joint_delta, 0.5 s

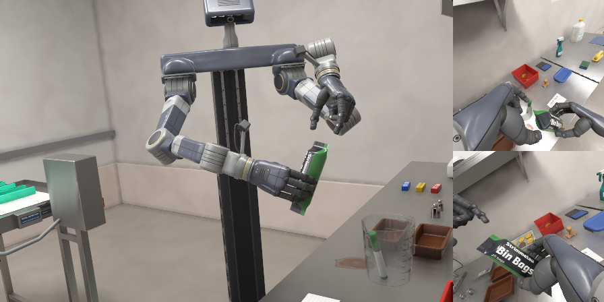R joints 14 60 -59 44 112 -45 1, 660 57 242, -24 87 -42, 96 26 0, 45, tips 15 16 124, 21 75 126, 4 75 126, -13 75 122, -28 72 109. L joints 17 68 -35 80 30 -95 58, 643 124 371, 11 -41 -91, -92 -40 7, 44, tips 15 -6 125, 15 -86 125, 6 -44 74, -10 -41 66, -22 -39 59. Torso joints 755. Camera 1640 -267 531, -97 13 -19, 15 98 -9

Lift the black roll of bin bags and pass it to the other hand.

R497503501496501499499485t501518497i500490498m500494499r500497499l500500500 L500500500500500500500501t500500500i500499500m500500500r500500500l501500500
